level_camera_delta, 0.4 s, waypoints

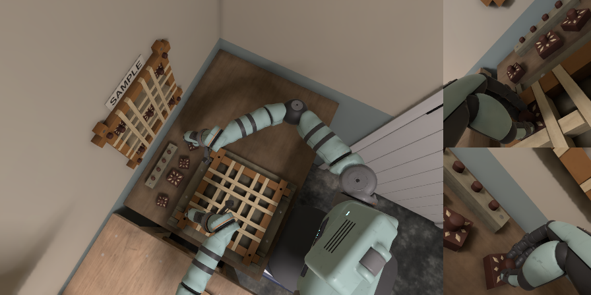R -112 1055 328, -4 100 2, -89 -4 46, 12, tips 13 26 105, 18 52 106, 4 50 105. L -85 1041 46, -5 100 1, 96 6 -27, 14, tips 12 -26 105, 18 -54 105, 3 -51 105. Base. Camera 1091, 0 96 28, 100 0 0

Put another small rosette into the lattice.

R500500500500500500488t500503499i500496499m500498500 L490478504500503500510t500504500i500497500m500493500
